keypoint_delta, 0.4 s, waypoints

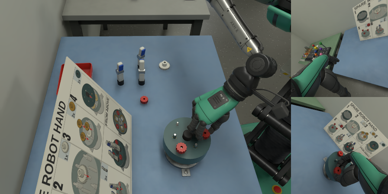R 169 578 344, 0 100 1, -93 0 -37, 17, tips 16 30 124, 24 63 126, 5 61 125, -10 40 61, -21 39 55. L 341 444 76, 0 100 0, 75 0 66, 96, tips 15 12 123, 21 -106 124, 4 -106 125, -12 -107 122, -28 -104 102. Base. Camera 686, 2 78 62, 100 -2 0

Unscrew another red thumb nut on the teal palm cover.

R499501501474500504527499490t500525491i498486495m500488494r500501497l500500497 L500501499 B500500500
